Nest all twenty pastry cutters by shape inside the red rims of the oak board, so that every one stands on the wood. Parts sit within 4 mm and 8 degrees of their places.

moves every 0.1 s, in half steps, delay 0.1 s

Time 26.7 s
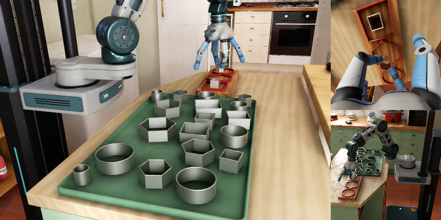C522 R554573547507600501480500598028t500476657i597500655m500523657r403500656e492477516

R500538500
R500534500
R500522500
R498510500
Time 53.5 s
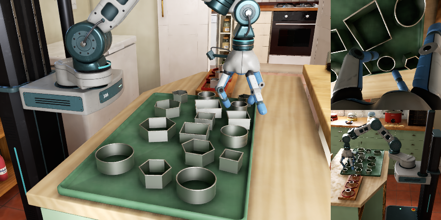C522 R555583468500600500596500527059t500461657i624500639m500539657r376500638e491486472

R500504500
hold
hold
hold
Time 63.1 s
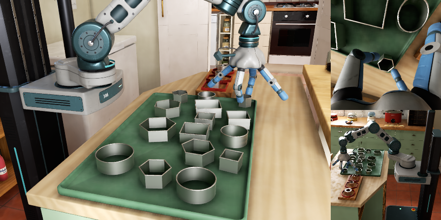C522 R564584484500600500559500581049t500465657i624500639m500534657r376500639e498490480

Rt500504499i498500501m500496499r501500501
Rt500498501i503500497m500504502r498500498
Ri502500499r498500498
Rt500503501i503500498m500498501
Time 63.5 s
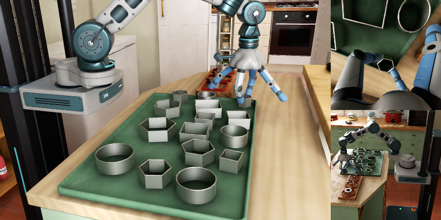C522 R564584484500600500559500581046t500467657i622500639m500532657r377500639e498490480

Rt500504500
Rt500505500
Rt500505500m500496500
Rt500502500m500496500
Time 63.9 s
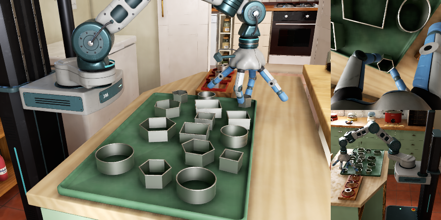C522 R564584484500600500559500581039t500471658i624500638m500530658r376500638e498490480

Rt500502499i499500501m500496499r501500501
Rt500504497i497500503m500491496r505500504
Rt500507497i493500506m500488495r507500506
R500496500t500507497i493500506r507500506
R500478500t500508498i493500506r507500505
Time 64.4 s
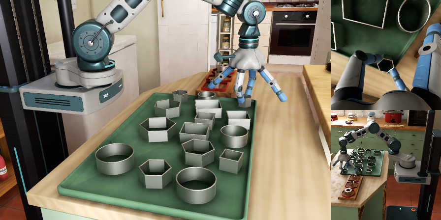C522 R564584484500600500559500581038t500472657i620500642m500528657r381500642e497490480

R500458502i493500505r507500505
R498444508500502500500i493500505r507500505
R497440520t500507497i493500505r507500505
R495452544500504500500i493500505r507500505
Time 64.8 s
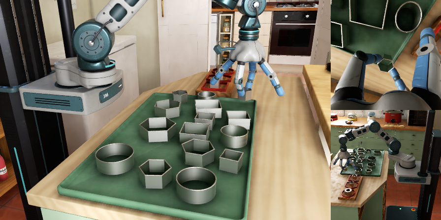C522 R563575485500600500559500580037t500472657i612500648m500528657r389500648e494486481

R490468572500506500500i493500504r507500504
R485484599500510502500i497500502r506500503e494494542
R483496615500512502500
R482500619500512500500i498500501r505500502
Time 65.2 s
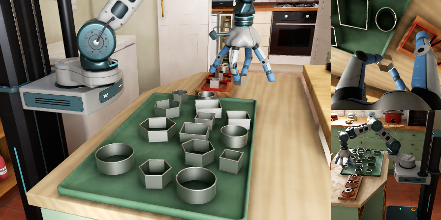C522 R561569502500600500564500577037t500472657i605500652m500528657r397500653e493484490

R484500622500512500500i499500500r505500502
R482500621500512500500
R482500619500510500500i498500501
R484502605502508500500i496500502
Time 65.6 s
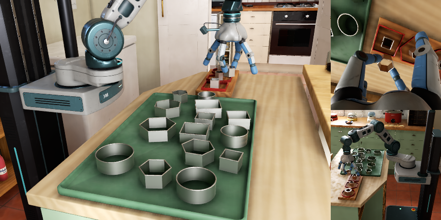C522 R557569528500600499571500571037t500472657i604500653m500528657r402500655e494484502

R486504589502508500500
R490506564500506500500
R494506542500504500500i497500501
R496504524
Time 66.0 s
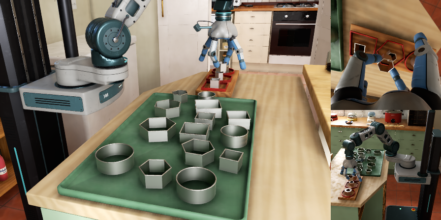C522 R555570545500600499574501567037t500472657i601500654m500528657r402500655e495485510

R499502510i497500501m500488495
hold
R500500500
R500500500
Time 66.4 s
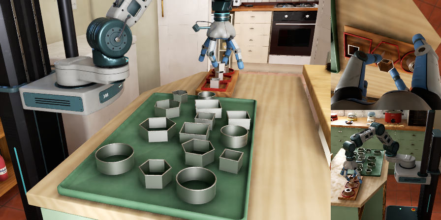C522 R554571547500600500575500567037t500472657i597500656m500528657r402500655e495485511

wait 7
R498504500500502500500
R498508501502502500500
R498518501
R500526500
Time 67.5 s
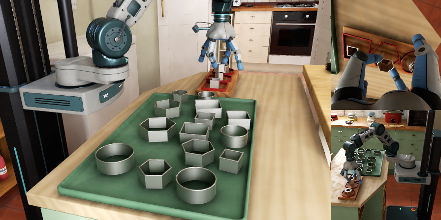C522 R554573547500600500575500566037t500472657i597500656m500528657r402500655e496485511

R500532500
R502534500
R502528500
R500518500e502512499
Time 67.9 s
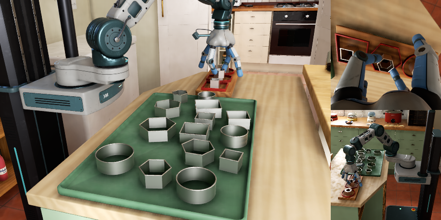C522 R554579548500600500575500566037t500472657i597500656m500528657r402500655e497488512

R498508500
hold
hold
hold
Rt500504499m500494498
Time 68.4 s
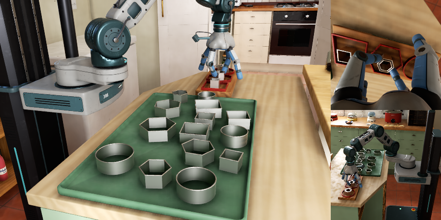C522 R554580547500600501575500566040t500471657i597500656m500530657r402500655e497489512

Rt500501500m500501500
Rt500498500m500502500
Rt500496500m500504500
Rt500489500i508500496m500510500r492500496
Rt500486500i517500490m500513500r486500492
Rt500490500i518500489r481500488
Ri517500489r484500489
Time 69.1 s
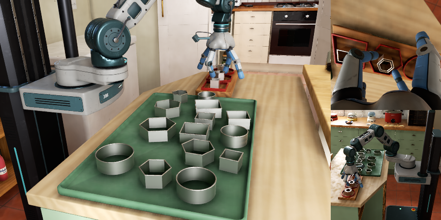C522 R554580547500600501575500566065t500457657i611500648m500541657r390500649e497489512

Ri512500491r488500491
Ri508500494r492500494
R500490500r496500497
R500472500i502500498r497500498
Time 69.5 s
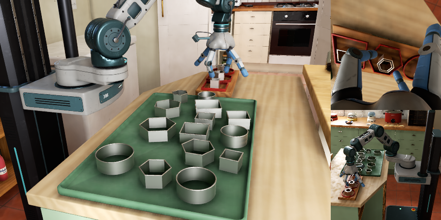C522 R554580547500600501575500566068t500456657i623500639m500543657r378500639e497488512

R497462489
R489466470
R479478443
R470488416
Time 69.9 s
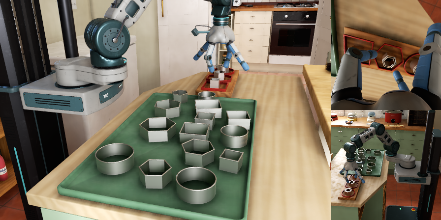C522 R552573541500600501575500566068t500456657i624500639m500544657r376500638e493484507

R462496398
R457498386
R455500383
R455500383
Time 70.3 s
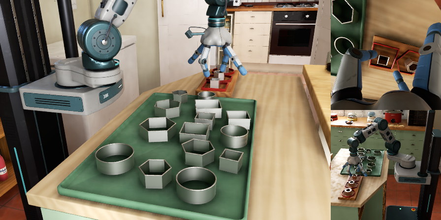C522 R543573518500600501575499566068t500456657i624500639m500544657r376500638e482478492

R458502390498502501500
R463508404
R472516425
R481522446
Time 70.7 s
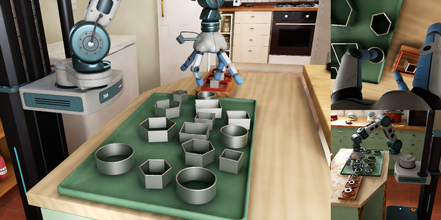C522 R535574498500600500575500566068t500456657i624500639m500544657r376500638e474475482

R488520466
R492516482
R498510493
R500506498
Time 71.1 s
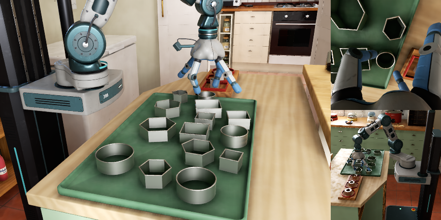C522 R534578493500600500576500566068t500456657i624500639m500544657r376500638e473476480

hold
hold
hold
R498514500
R498528500500498500500
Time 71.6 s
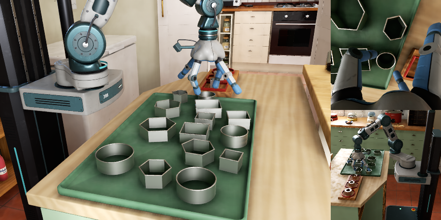C522 R534579493500600500576500565068t500456657i624500639m500544657r376500638e474476480

R500530500e509514498
R500522500
R498512500
hold
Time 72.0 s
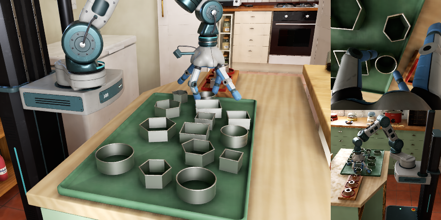C522 R533584492500600500575500566068t500456657i624500639m500544657r376500638e475478480

hold
hold
hold
Rt500504500m500496500
hold
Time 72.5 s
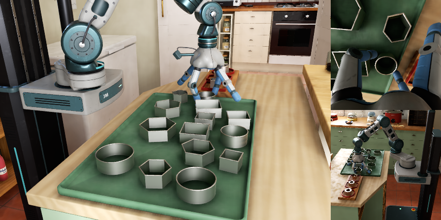C522 R533584493500600500575500566068t500457657i624500639m500543657r376500638e475478480

Rt500504500m500496500
Rt500504500m500496500
Rt500504500m500496500
Rt500504500m500496500
Rt500501499m500497499
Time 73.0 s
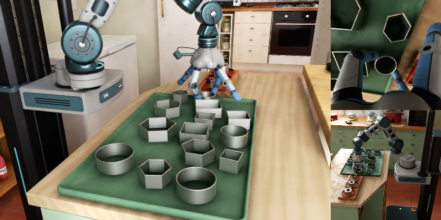C522 R533584493500600500575500566057t500463657i624500639m500538657r376500638e475478480

Rt500504499i498500501m500493498r502500502
Rt500507497i494500505m500488496r506500505
Ri493500506r507500506
R500488500t500508498i493500505m500488497r507500506
R500468500i493500505r507500505
R501452502i493500505m500488496r507500505
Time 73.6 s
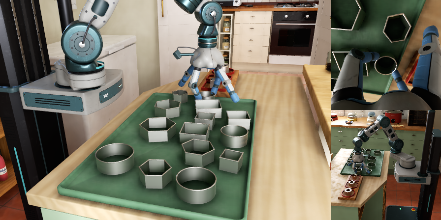C522 R533583493500600500575500566055t500464657i616500645m500537657r384500645e474477480

R502442509i493500505r507500505
R510446525i493500505r507500505
R519458548i493500504r507500505
R528476575500500500500i493500504r504500502
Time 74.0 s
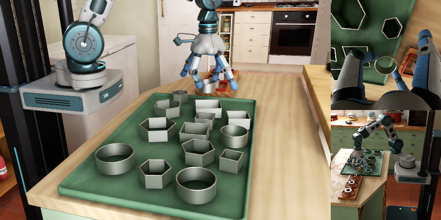C522 R535571496500600500575500566054t500464657i607500651m500537657r392500651e472475482

R535490598i493500504r501500500
R540498609i494500503r499500499
R542500612r503500501
R540500611i497500501r505500503
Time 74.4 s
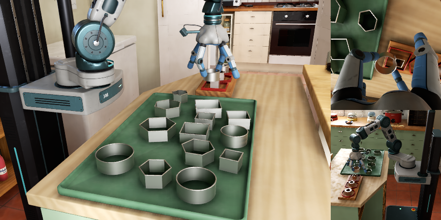C522 R543569517500600500575500566054t500464657i600500655m500537657r394500652e482478493

R540500611
R540500611r505500502
R540500609r502500501
R540500609e547536574
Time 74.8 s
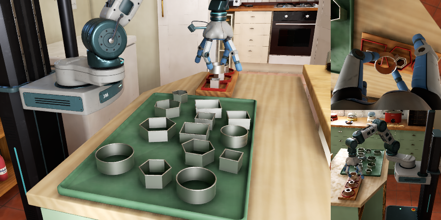C522 R551569541499600500575501566054t500464657i597500656m500537657r401500655e493483508

R540502611r502500501e547544576
R537502604
R533502591
R525504570
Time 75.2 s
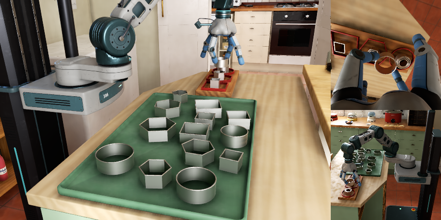C522 R559569563499600500575501566054t500464657i597500656m500537657r402500656e502492524

R518506550
R513506530
R506504516
R502502507
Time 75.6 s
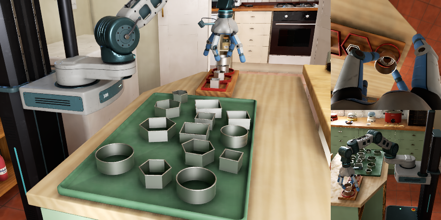C522 R563571573500600500575500566054t500464657i597500656m500537657r402500656e505496531

hold
hold
hold
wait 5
R500510500
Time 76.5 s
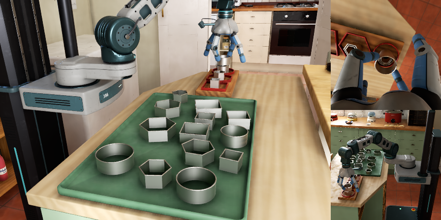C522 R563571574500600500575500566054t500464657i597500656m500537657r402500656e505496531

R498522500
R498534500
R500540500
R500536500
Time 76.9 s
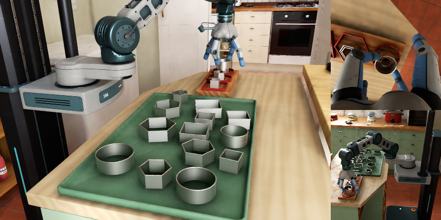C522 R563577574500600500575500566054t500464657i597500656m500537657r402500656e506497531

R500524500
hold
R500502498
hold
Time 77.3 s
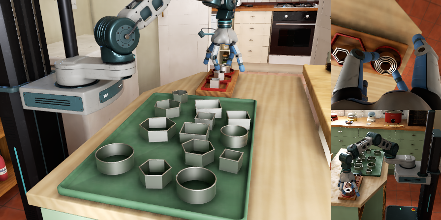C522 R563580573500600500575500566054t500464657i597500656m500537657r402500656e507498532

R500500500
hold
Rt500504499m500494498
Rt500501500m500501500
Rt500498500m500502500
Rt500496500m500503500
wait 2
R500490500t500499500i513500493r487500493
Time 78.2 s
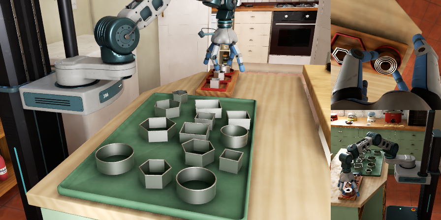C522 R563581574500600500575500566062t500460657i597500656m500541657r402500656e507498532

R500472500t500499500i515500492m500501500r481500488
R492462490t500499500i515500491r481500487
R480466472500496500500i514500490r487500490
R464476447500492500500i512500490r491500493
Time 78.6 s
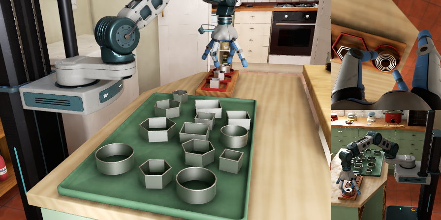C522 R562575572500600500575500566064t500459657i612500647m500542657r384500645e504494529

R445488422500486502500i509500493
R432496402500482502500i505500496r496500497
R426498394500482502500r498500498e434456411
R424498392500482502500i501500499e431462412
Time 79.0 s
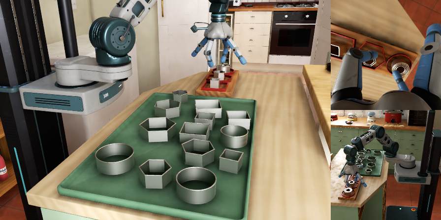C522 R550573555501600500567500574064t500459657i623500639m500542657r377500639e492484512

R423500390500482502500
R423500390500482502500
R422500392500482502500
R424500392500480502500
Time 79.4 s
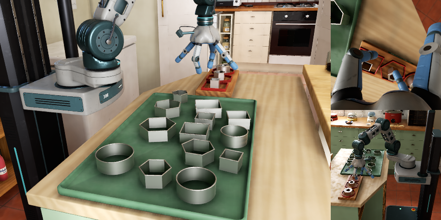C522 R534573532501600500557499582064t500459657i624500638m500542657r376500638e476476495

R424500392500480502500
R429502397500482502500
R436506410498486501500
R450514429498490501500
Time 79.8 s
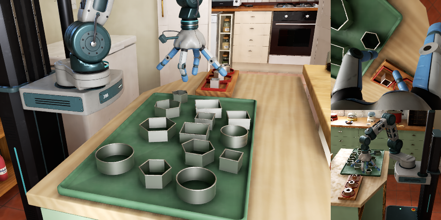C522 R518573510501600501545499589064t500459657i624500638m500542657r376500638e460471482

R465522450500492502500
R481522470500494502500
R492516483
R496510493
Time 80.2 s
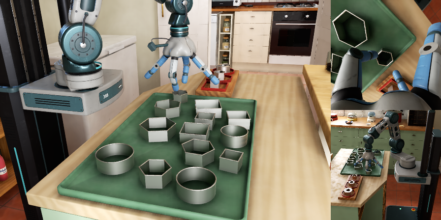C522 R512577500500600500539500592064t500459657i624500638m500542657r376500638e456471479

R499506498
hold
hold
hold
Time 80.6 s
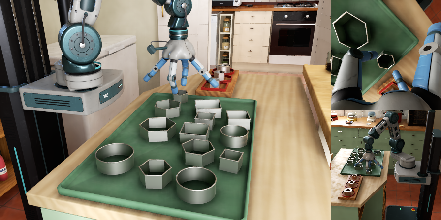C522 R511578500500600500540500592064t500459657i624500638m500542657r376500638e456471479

R500514500
R500528498t500503499i499500501m500495499r501500501
R500530498t500502500i500500499m500497500r500500499
R500520500t500502500i499500500m500496500r501500500
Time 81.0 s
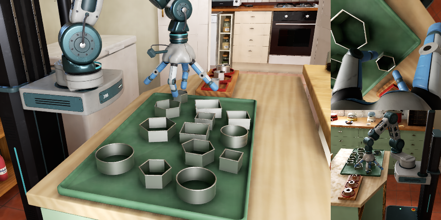C522 R511583499500600500540500592060t500460657i623500639m500539657r377500639e459472480

R500510500i501500499m500500501r499500499
Rt500502500i500500501m500497500r500500501
Rt500500501i501500500m500501500r499500500
R500500500m500501500
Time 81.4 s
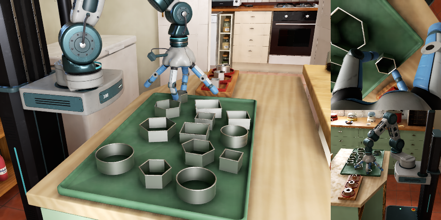C522 R511584499500600500540500592057t500462657i624500638m500537657r376500638e460472480

hold
Rt500506500m500496500
hold
Rt500506499m500496500
Rt500506499m500496500
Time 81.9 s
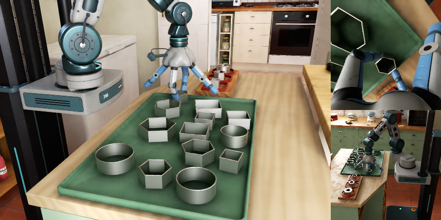C522 R511584499500600500540500592050t500466658i624500638m500535657r376500638e460472480

Rt500501500m500500501
Rt500503499i499500501m500495498r501500501
Rt500505498i496500503m500489496r504500503
Rt500508497i493500506m500486495r507500506
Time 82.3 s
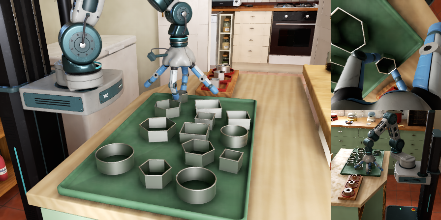C522 R511584499500600500540500592048t500468657i624500638m500535657r376500638e460472480

R500488500i493500506m500488496r507500506
R500470500i493500505m500488496r507500505
R501452502i493500505r507500505
R506442508i493500505r507500505
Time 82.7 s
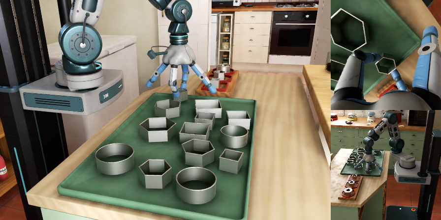C522 R511580499500600500540500592046t500469657i615500645m500534657r385500645e457471479

R519446521500506502500i493500505r507500505
R537458542500512502500i493500505r507500505
R558474564500516502500i493500504r507500504
R572490580500520500500i494500503r506500503
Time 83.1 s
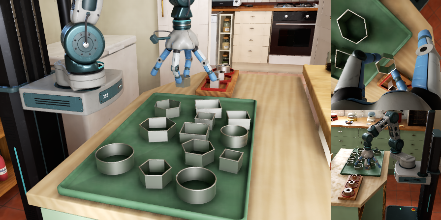C522 R517570506500600500545500589046t500469657i607500651m500534657r393500651e460471482

R580498591500524500500
R584500593500524500500i495500502r505500502e584532560
R584500593500524498500i495500502r505500502e579536561
R582502591500524498500
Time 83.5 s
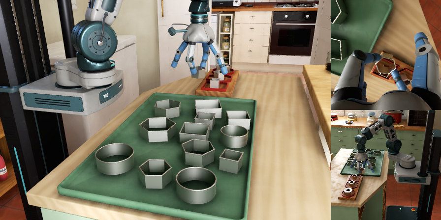C522 R534569525499600500560501580046t500469657i600500654m500534657r400500654e478477495

R577502588500522498500
R569504577500520498500
R555504559500516498500
R539506541500512498500
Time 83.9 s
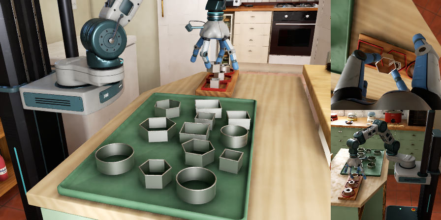C522 R550569542499600499572501570046t500469657i598500655m500534657r402500655e492484508

R522506526
R511504513501502496500
R505502505
hold
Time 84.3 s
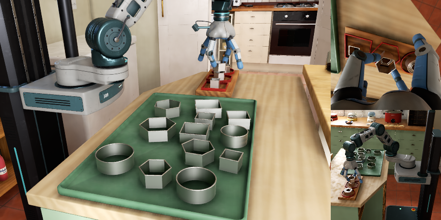C522 R554571547500600500575500566046t500469657i598500655m500534657r402500655e495486511

hold
hold
hold
hold
hold
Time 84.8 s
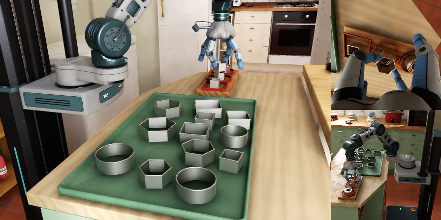C522 R554571548500600500575500567046t500469657i598500655m500534657r402500655e495486511

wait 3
R498504500500502500500
R498508500
R499518498
R499526498
R500534500
